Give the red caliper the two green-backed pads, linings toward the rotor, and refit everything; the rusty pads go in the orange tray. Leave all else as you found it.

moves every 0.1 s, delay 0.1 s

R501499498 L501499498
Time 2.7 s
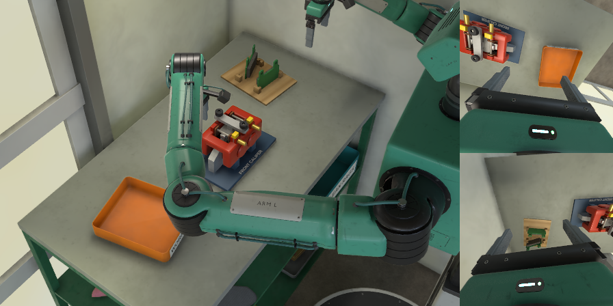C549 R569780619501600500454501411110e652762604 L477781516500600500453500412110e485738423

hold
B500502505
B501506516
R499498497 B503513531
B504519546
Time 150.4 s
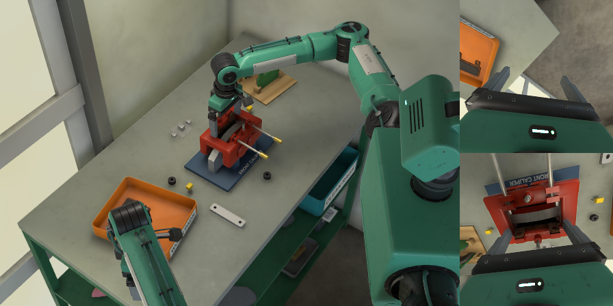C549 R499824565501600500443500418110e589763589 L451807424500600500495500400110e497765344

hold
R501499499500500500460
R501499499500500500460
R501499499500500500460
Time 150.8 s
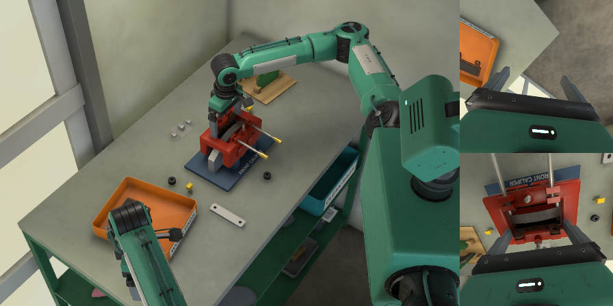C549 R499824565501600500443501418106e589763589 L451807424500600500495500400110e497765344

R501499499500500500490
R501499499500500500490
R501499499500500500490
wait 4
R501496499
R501494499
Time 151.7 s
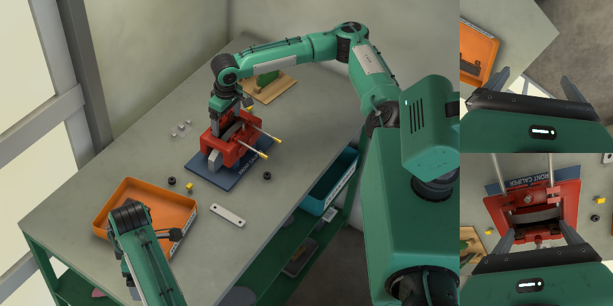C549 R499824565501600500443501418095e589763589 L451807424500600500495500400110e497765344

R501491499
R501490499
R501491498
hold
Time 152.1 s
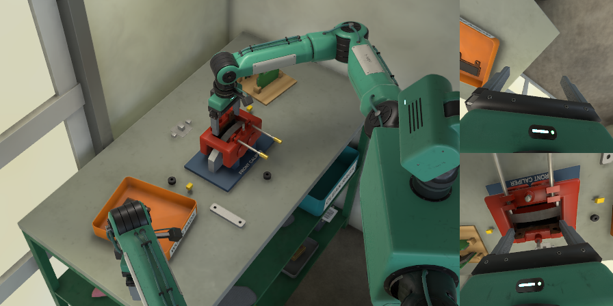C549 R499822565502600500443501418095e589763589 L450807424500600500495500400110e497765344

R501493499
hold
hold
hold
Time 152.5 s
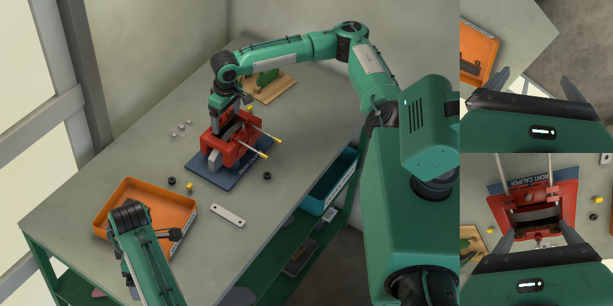C549 R499821565501600500443501418095e589763589 L450807424500600500495500400110e497764344

R501492498
R501486498
R501481499
R501477499
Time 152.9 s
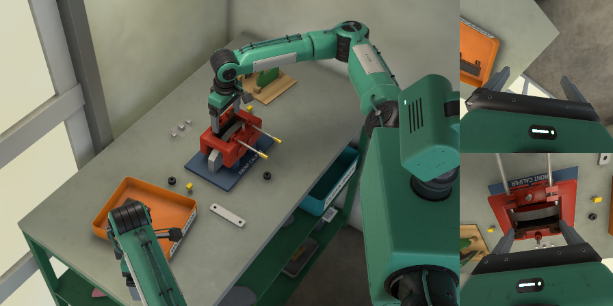C549 R499818565502600500443501418095e589762589 L450807424500600500495500400110e497765344

R501474498
R501473498
R501470498
R501466498
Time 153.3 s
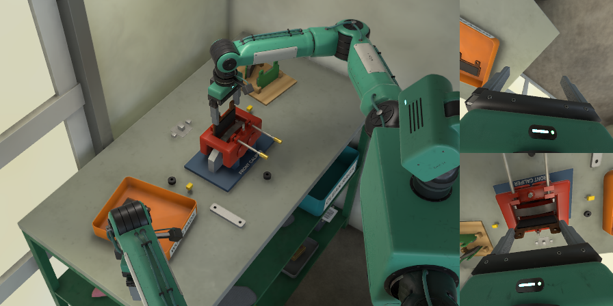C549 R499809565502600500443501418095e588761589 L450807424500600500495500400110e497765344

R500463497500500501500e491496499
R498467494
R492473487501499502500
R486480478502498503500
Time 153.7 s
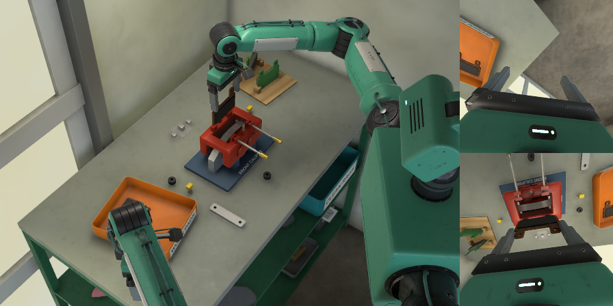C549 R499796564501600500443500418095e586759589 L451807424500600500495500400110e497764344

R479488467502498504500
R474494460502497504500
R471497457503496505500
R471498456503496506500e458511483
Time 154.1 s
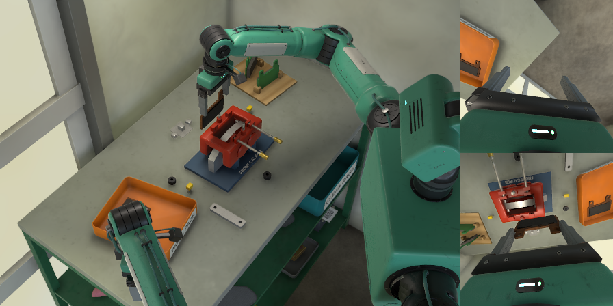C549 R490791552496600503446500416095e573765586 L450807424500600500495500400110e497765344

R472499456503497506500e460502483
R472500457503497505500e461501482
R473504459502497505500e462506479
R474510460502497505500e466511478
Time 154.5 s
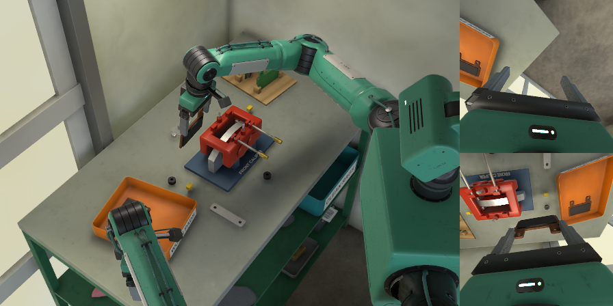C549 R475792531487599508451500413095e552768576 L451807424500600500495500400110e497764344

R476518463502497505500e471512479
R477524465502497505500
R478528466502497505500
R479531467502497504500
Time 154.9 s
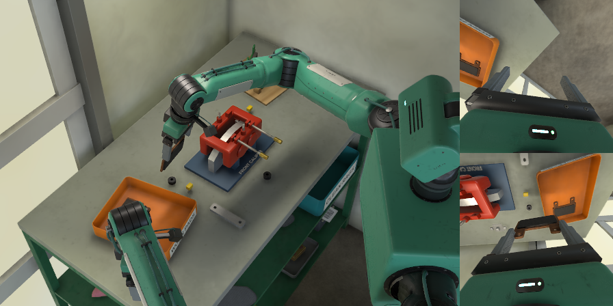C549 R465799517480598510454500411095e543772569 L450808424500600500495500400110e497765344

R479532467503497504500
R479531467503497504500
R480530468502497504500
R481528471501498504500
